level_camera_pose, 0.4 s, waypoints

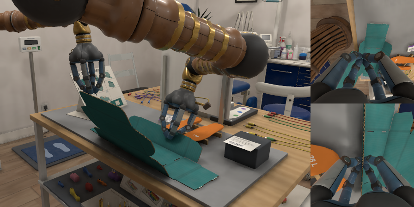R 71 423 992, -32 89 -31, -95 -32 7, 2, tips 0 -10 178, 12 1 178, 1 12 178, -10 0 178. L -245 278 1086, 15 98 -15, 2 15 99, 3, tips 0 12 178, 14 -1 181, 0 -11 180, -14 -2 180. Base. Camera 1308, 1 29 96, 100 -3 0
R518606498468589469405468507002t500500500i500500500m500500500r500500500 L439569522515598485502515599003t500500500i500500500m500500500r500500500 B500500500

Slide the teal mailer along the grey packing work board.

R529606485464589472407468518000t500524484i467497475m498468476r533500474 L453569518513598484514515598000t500489492i479499485m500521485r519499486
